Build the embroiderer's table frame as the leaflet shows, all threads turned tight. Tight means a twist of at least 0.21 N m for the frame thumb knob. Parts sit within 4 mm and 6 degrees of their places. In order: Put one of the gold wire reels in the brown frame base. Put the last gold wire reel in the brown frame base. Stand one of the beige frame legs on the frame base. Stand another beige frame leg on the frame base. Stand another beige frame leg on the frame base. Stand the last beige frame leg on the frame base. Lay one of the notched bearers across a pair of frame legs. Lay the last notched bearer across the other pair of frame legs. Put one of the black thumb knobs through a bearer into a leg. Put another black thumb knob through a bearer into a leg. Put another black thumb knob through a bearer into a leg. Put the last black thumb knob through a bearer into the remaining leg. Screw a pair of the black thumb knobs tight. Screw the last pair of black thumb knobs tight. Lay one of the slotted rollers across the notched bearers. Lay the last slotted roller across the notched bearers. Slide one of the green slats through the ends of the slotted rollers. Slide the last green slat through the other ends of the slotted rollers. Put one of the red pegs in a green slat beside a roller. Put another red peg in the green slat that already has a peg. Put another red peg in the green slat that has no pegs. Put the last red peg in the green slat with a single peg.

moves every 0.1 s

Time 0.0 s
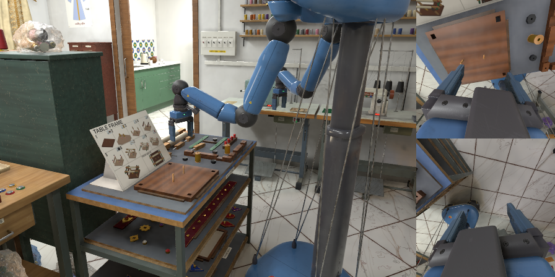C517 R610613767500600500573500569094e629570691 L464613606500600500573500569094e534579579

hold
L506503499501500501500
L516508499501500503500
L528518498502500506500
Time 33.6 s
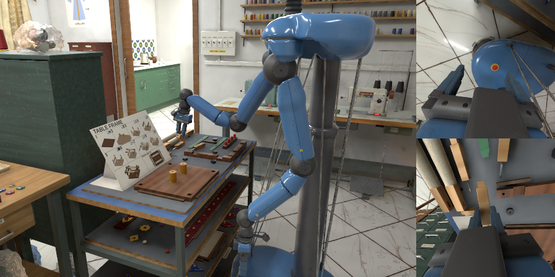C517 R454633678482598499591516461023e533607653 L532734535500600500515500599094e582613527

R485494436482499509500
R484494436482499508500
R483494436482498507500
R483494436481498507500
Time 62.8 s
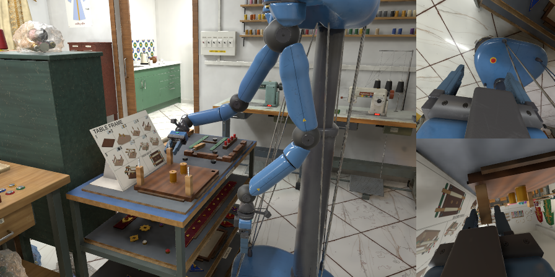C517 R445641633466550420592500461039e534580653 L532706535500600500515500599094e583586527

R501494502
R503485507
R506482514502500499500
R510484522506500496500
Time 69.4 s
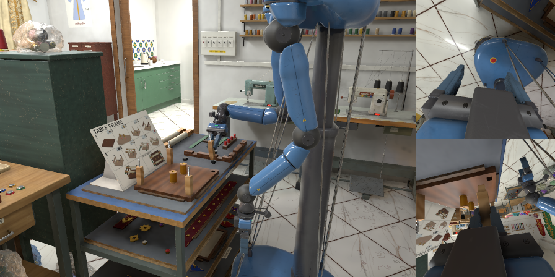C517 R498630620471565430592498460023e589588631 L532706535500600500515500599094e583586527

R507510468486500508500
R505515479490500505500
R503515489495500503500
R501512496498500501500
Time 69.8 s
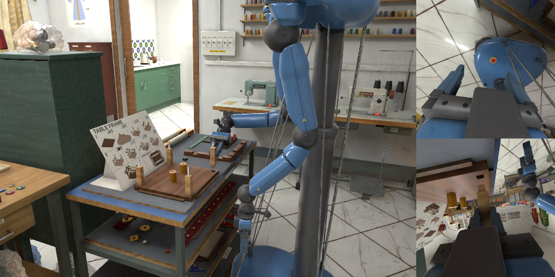C517 R500636609466550421592500461023e594587630 L532706535500600500515500599094e583586527

R500507499
hold
hold
hold
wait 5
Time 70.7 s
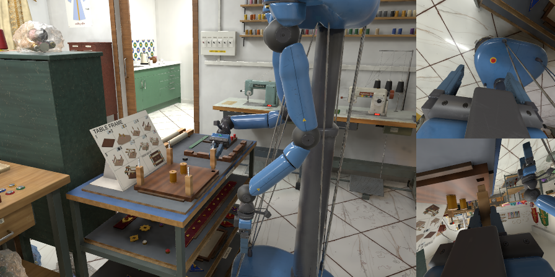C517 R500637609466550420592500461023e593587630 L532706535500600500515500599094e583586527

R500506500
R500512500500501500500
R500512500
R500511500
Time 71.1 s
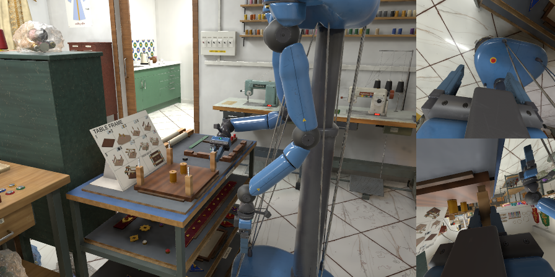C517 R500642609466550421592500460023e592587630 L532706535500600500515500599094e583586527

R500512500
R500513500
R500513500
R500514500
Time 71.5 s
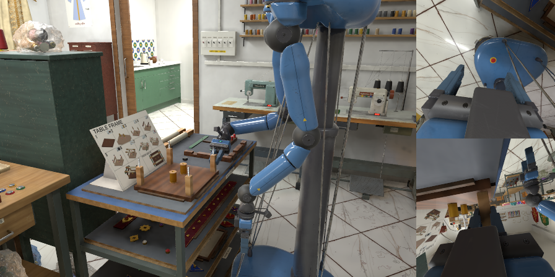C517 R500645609465548420592500460023e590587631 L532706534500600500515500599094e582586527

R500509500
R500502500
R500501500
hold
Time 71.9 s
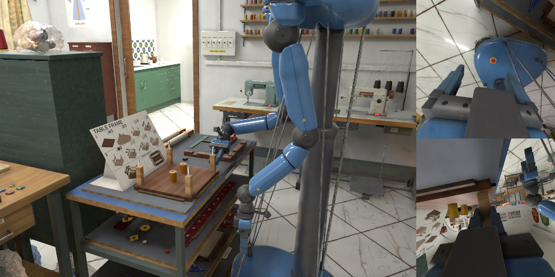C517 R500645609466549420592500460023e591588631 L532706535500600500515500599094e582586527

R501501501
hold
R500501500501500500516
hold
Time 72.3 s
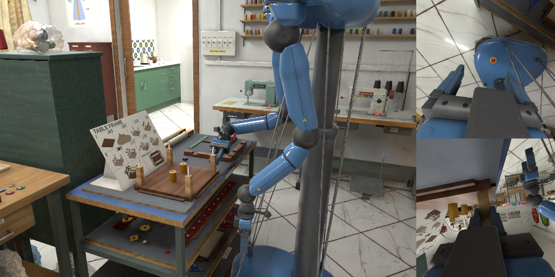C517 R500645609465549420592500460024e591588631 L532706535500600500515500599094e583586527

hold
hold
R501497501
R503488505
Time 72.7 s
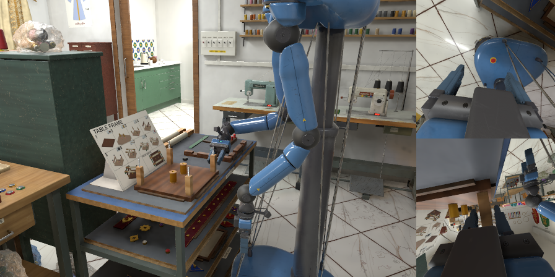C517 R501644610465550421592500460039e591587631 L532706535500600500515500599094e583586527

R504478511
R504468517502499502500
R504463522506497504500
R502470528514493508500
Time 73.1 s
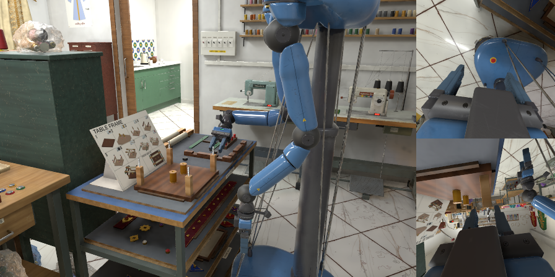C517 R502630618465554423593508464039e593587627 L532706535500600500515500599094e583586527

R498481532521488512504
R495492533525485514500
R493501533527483514505
R492507533528481512500
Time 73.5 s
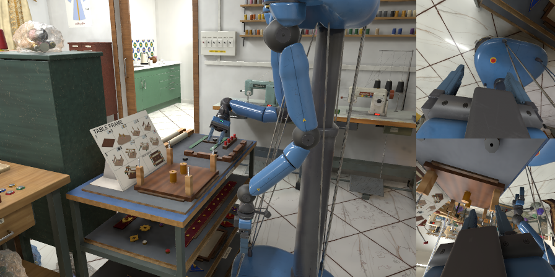C517 R500628633468574441593536495044e589588628 L532706535500600500515500599094e583586527

R492509532528480511503
R492510531527479510500
R492512530526478508500
R492513530526477506500
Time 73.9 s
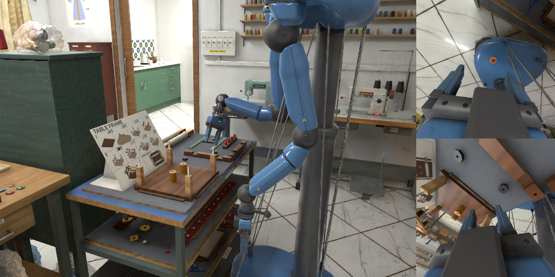C517 R497632645472588462584542535046e584589631 L532706535500600500515500599094e583586527

R492514530526477504503
R492515530526476502500
R492515530526475501500
R493517528524476499500
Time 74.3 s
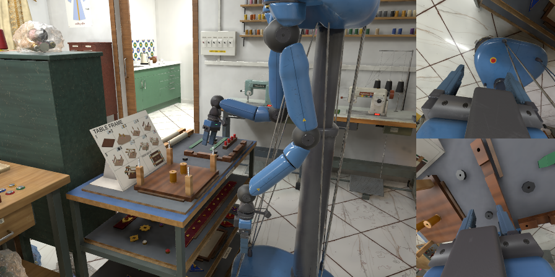C517 R493639659477597489560522577049e580589634 L532706535500600500515500599094e583586527

R493518526521478498500
R495516518515485498500
R498513509508493499500
R499508503503497499500
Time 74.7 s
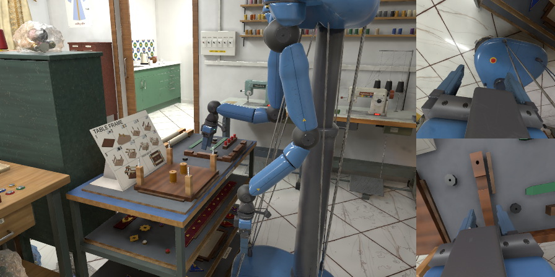C517 R491646667481598507540501592049e578590636 L532706535500600500515500599094e583586527

R500504501
R500501500501500500500
hold
hold
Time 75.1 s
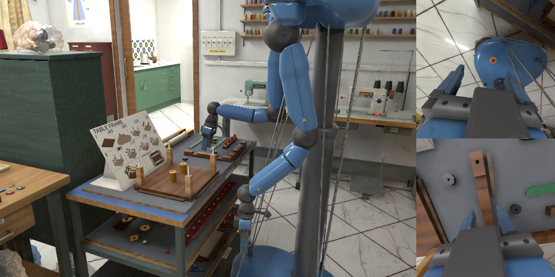C517 R491647667481598508540500592049e578590636 L532706535500600500515500599094e583586527

hold
hold
R500508500
R500516500
R501520500
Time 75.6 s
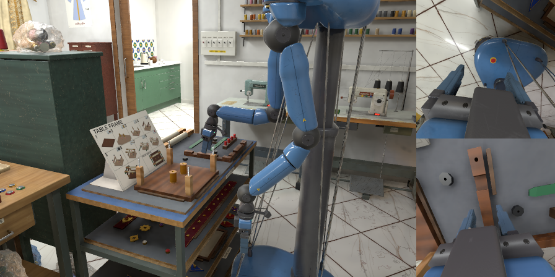C517 R491651667481598508540500592049e577590636 L532706535500600500515500599094e583586527

R501521500
R500518500
R500513500
R500506499
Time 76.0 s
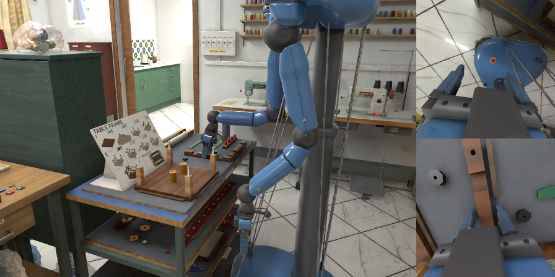C517 R491659667481598508540500592049e577590636 L532706535500600500515500599094e583586527

hold
R500500500
R500500500500500500460
R500500500500500500460
R500499500500500500460
hold
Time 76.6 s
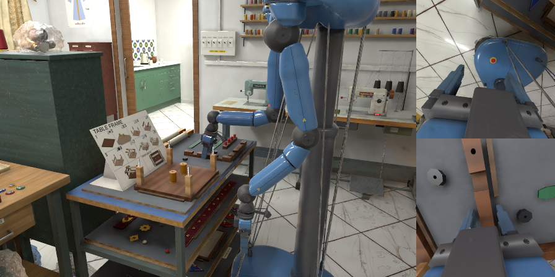C517 R491659667481598508540500592049e577590636 L532706535500600500515500599094e583586527

hold
R500500500500500500467
hold
hold
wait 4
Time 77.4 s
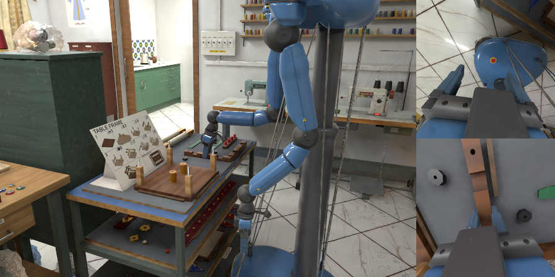C517 R491659667481598508540500592028e577590636 L532706535500600500515500599094e583586527

R500488500
R500474500
R498461498
R495451495
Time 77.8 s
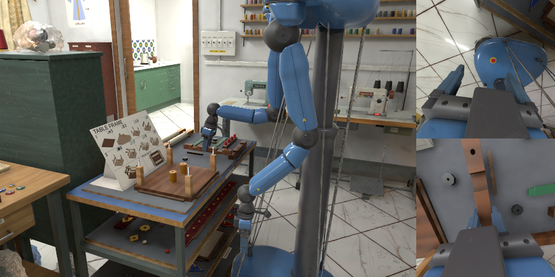C517 R491649667481598508540500592028e578590636 L532706535500600500515500599094e583586527

R489448489
R482451481
R476458471
R471466462
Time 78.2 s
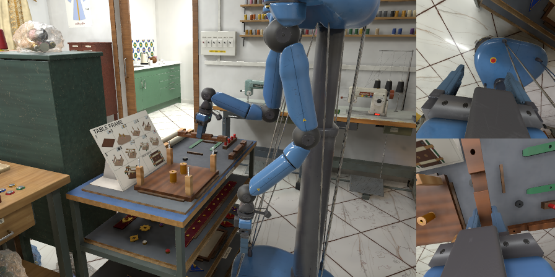C517 R482626656481598509540499592028e571590638 L532706535500600500515500599094e583586527

R470474455
R471481449
R474486445
R478489442
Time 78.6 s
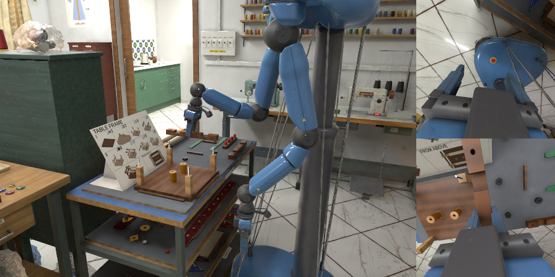C517 R470618633481598509540499592028e557589637 L532706535500600500515500599094e583586527

R482492440
R486494439
R490496438
R494497438
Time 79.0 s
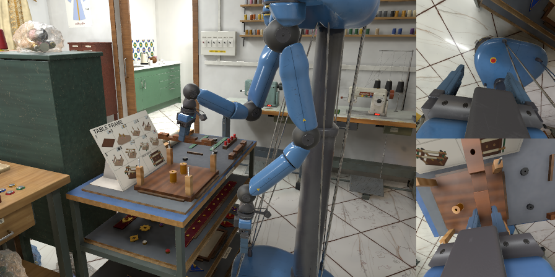C517 R464615606481598509540499592028e547586629 L532706535500600500515500599094e583586527

R498498438
R502499438
R505501443
R507502449
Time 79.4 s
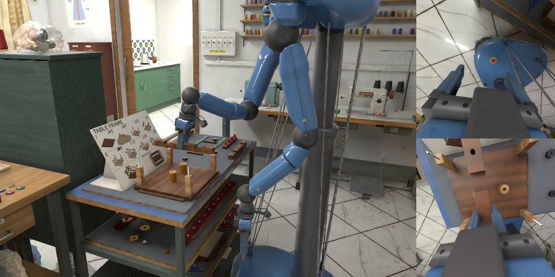C517 R466615580481598509540499592028e541582618 L532706534500600500515500599094e583586527

R508504459
R507506469
R505507481
R503506490499500500500
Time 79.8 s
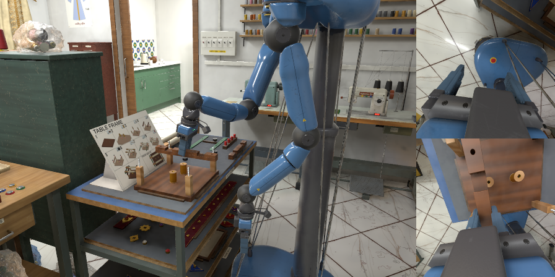C517 R468618568481598509540499592028e540580612 L532706534500600500515500599094e583586527

R501504496
R500502499
hold
R500500500
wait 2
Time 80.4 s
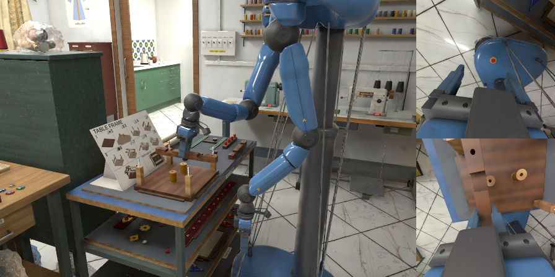C517 R468619567481598508540500592028e540580612 L532706535500600500515500599094e583586527

hold
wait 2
R490499498
R479499496
R472500494
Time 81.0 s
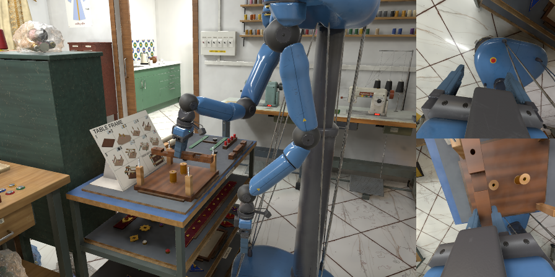C517 R462619566481598508540500592028e536578610 L532706535500600500515500599094e583586527

R468500493
R467499493
R470499494
R477499495
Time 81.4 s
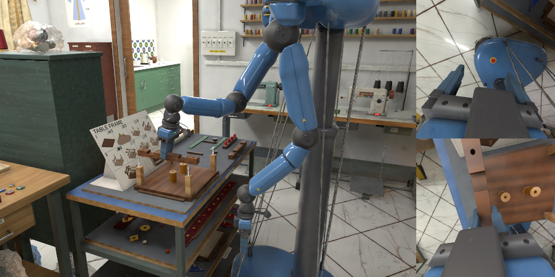C517 R450620564482598508540500592028e526570605 L532706535500600500515500599094e583586527

R484500497
R490502498
R496505499
R499507500
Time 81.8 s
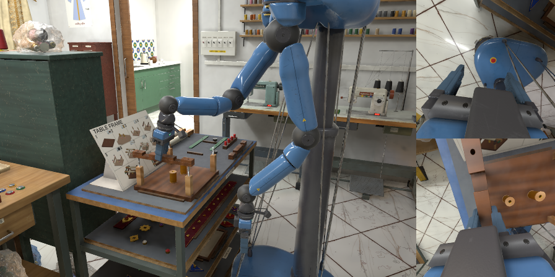C517 R445622563481598508540500592028e522566603 L532706535500600500515500599094e583586527

R500507500
R500505500
R501504500
hold
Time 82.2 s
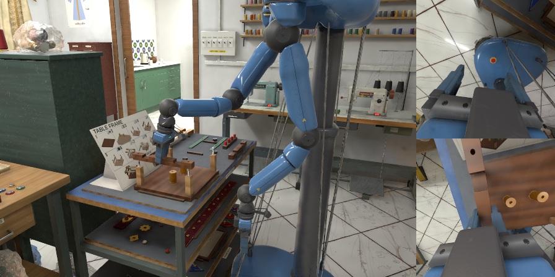C517 R445624563481598508540500592028e522566603 L532706535500600500515500599094e583586527

hold
hold
R500509500
R500518500
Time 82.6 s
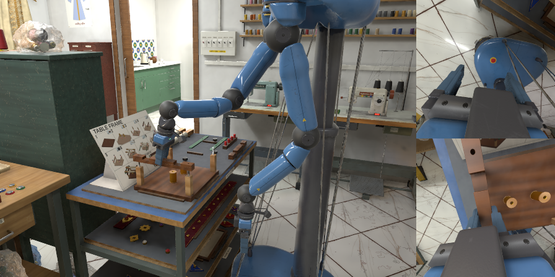C517 R445626562481598508540500592028e522566603 L532706535500600500515500599094e583586527

R500519500
R500515500
R500509500
hold
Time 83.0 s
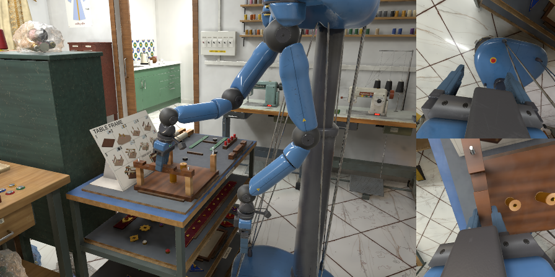C517 R445633562481598508540500592028e521566603 L532706535500600500515500599094e583586527

hold
R501500500500500500515
hold
hold
hold
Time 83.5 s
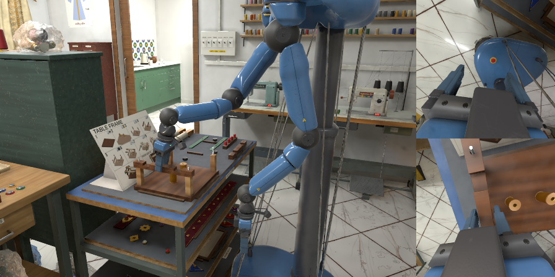C517 R445633562481598508540500592043e521566603 L532706535500600500515500599094e583586527

hold
hold
R500498500
R500488500
R501477501
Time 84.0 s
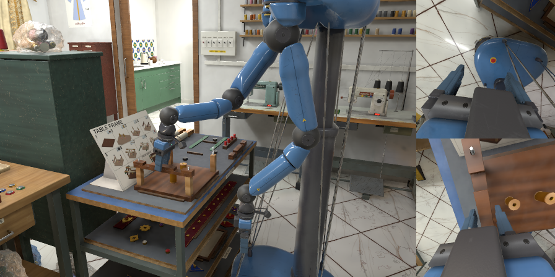C517 R445630562481598508540500592043e522566603 L532706535500600500515500599094e583586527

R501471505500501500500
R501469513501503500500
R499473525501505499500
R497479538501507498500
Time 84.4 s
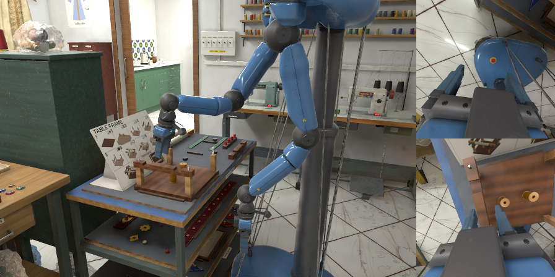C517 R445618568482598510544499590043e523568606 L532706534500600500515500599094e583586527

R497486550502510498500
R499492557503512498500
R502497560503512498500
R504499561503512498503
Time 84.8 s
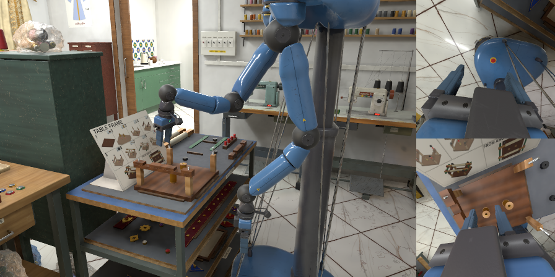C517 R444613593487598515558495581043e524573616 L532706535500600500515500599094e583586527

R507502561504513498500
R510504560504513499500
R513505559504513499500
R516506559504513499500
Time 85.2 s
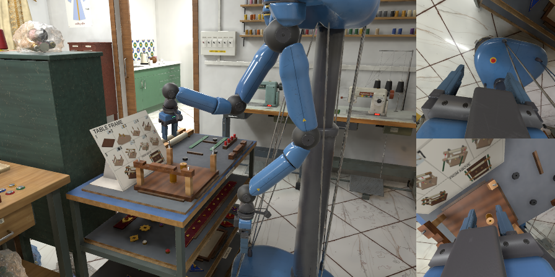C517 R448615616492597521571491570046e528578626 L532706535500600500515500599094e583586527

R520507558504513499500
R523508556505513500500
R527508554506513500500
R530508553506514500500
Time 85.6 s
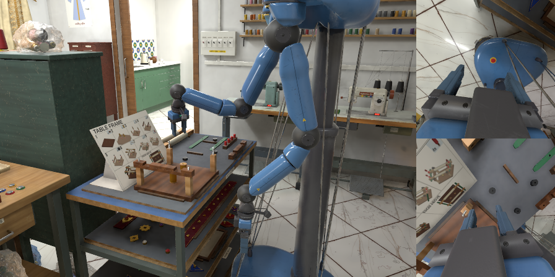C517 R459618645498596530585486551046e537583635 L532706535500600500515500599094e583586527

R533509550505514500500
R536510548506514500500
R539511546507515501500
R541511543507515502503
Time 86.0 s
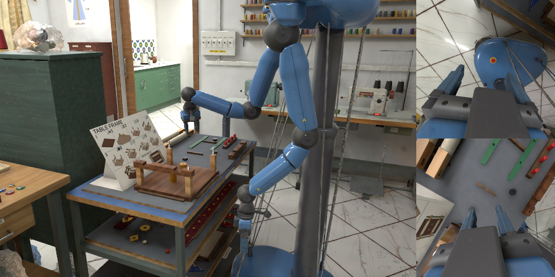C517 R473622665504593536593483532046e550587639 L532706535500600500515500599094e583586527

R544512540507514502500
R547512537508514502500
R550513533508515502500
R552513529508515502500
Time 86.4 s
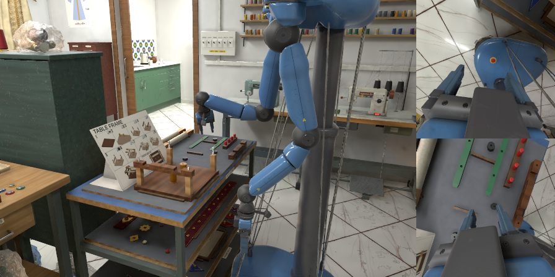C517 R496629684511589545599485506049e566590639 L532706535500600500515500599094e583586527

R553514524509515503500
R555515520510516504500
R556516515510516504500
R554518510510515504500
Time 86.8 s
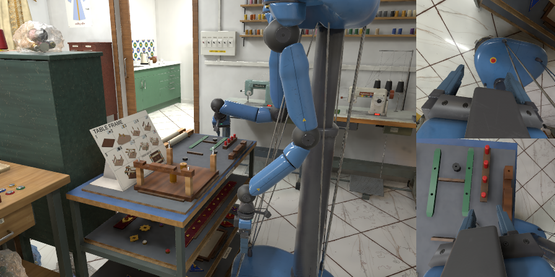C517 R517634693518583552598490483049e584589633 L532706535500600500515500599094e583586527

R547518505509513504500
R538517501508510503500
R524514500505506502500
R512511500503503501500
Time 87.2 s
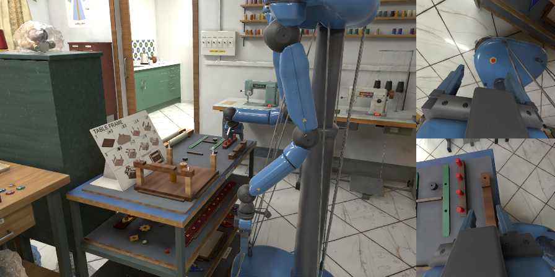C517 R537643694523577559593499464049e596586627 L532706535500600500515500599094e583586527

R505507500501502500500
hold
R500500500
R500500499
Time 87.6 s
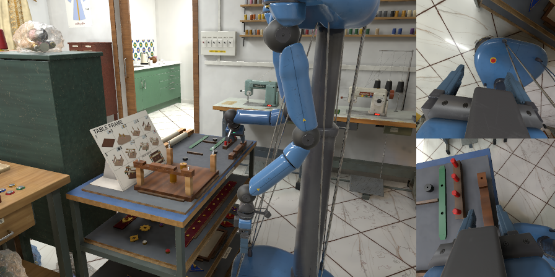C517 R539645695524577559593500463049e596586626 L532706535500600500515500599094e583586527

hold
hold
hold
R500508500
R500517500
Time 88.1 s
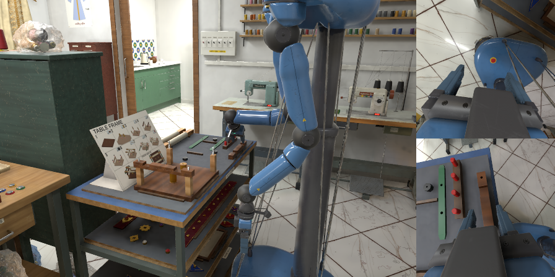C517 R539646694524577559593500463049e596586627 L532706535500600500515500599094e583586527

R500521500
R500521500
R500517500
R500512500
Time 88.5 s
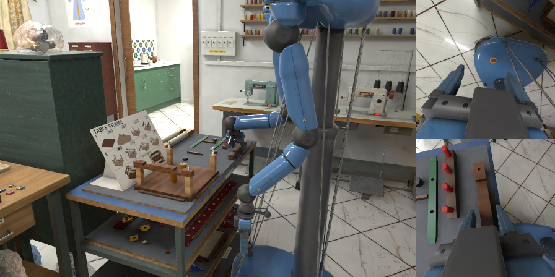C517 R539654694524577559593500462049e594587628 L532706535500600500515500599094e583586527

R500506499
R500502499
R500500500
R500500500500500500460
R500499500500500500460
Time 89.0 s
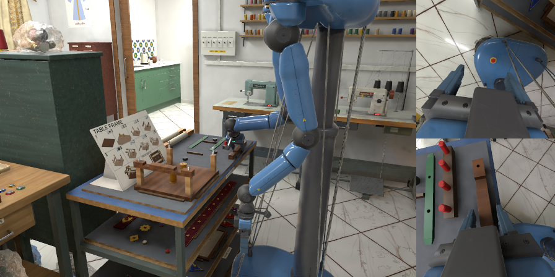C517 R539657694524577559593500463049e594587628 L532706535500600500515500599094e583586527

R500499500500500500460
hold
R500500500500500500460
R500500500500500500468
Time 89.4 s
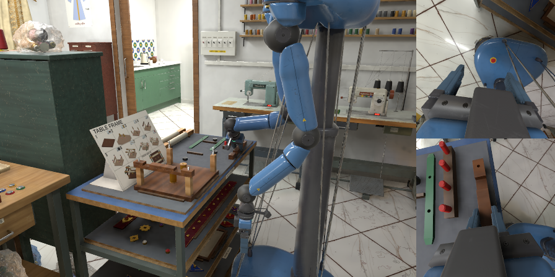C517 R539657694524577559593500463028e594587628 L532706535500600500515500599094e583586527

hold
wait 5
R500489500
R499476500
R496464498499498500500
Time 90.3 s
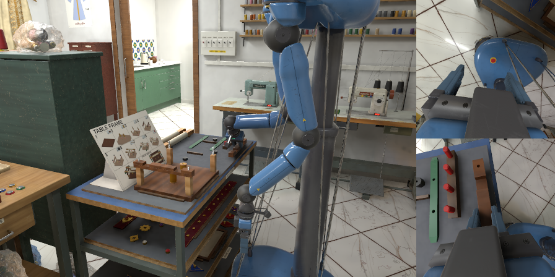C517 R539653694524577559593500463027e595586627 L532706535500600500515500599094e583586527

R491457495497494500500
R481457489495488499500
R471461483493483499500
R463468475492476500500
